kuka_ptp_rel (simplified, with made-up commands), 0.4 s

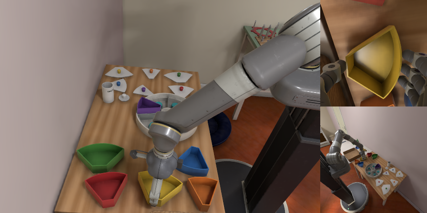R joints -66 69 -35 94 49 45 81, 492 354 57, 0 0 -100, -9 -100 0, 107, tips 0 -66 176, 30 64 178, 0 64 178, -30 65 178. Torso joints 917. Camera 493 829 812, 4 -76 -65, -99 -13 9

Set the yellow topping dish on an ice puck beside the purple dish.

PTP_REL {A1 0.42, A2 1.01, A3 0.51, A4 -0.75, A5 0.56, A6 -0.54, A7 -0.02}
GRIP(109.9)
SET_thumb({thumb_x 0.0, thumb_y -4.7, thumb_z -0.1})
SET_index({index_x 0.0, index_y -5.5, index_z 0.0})
SET_middle({middle_x 0.0, middle_y 2.9, middle_z -0.2})
SET_ring({ring_x 0.0, ring_y -4.4, ring_z 0.0})
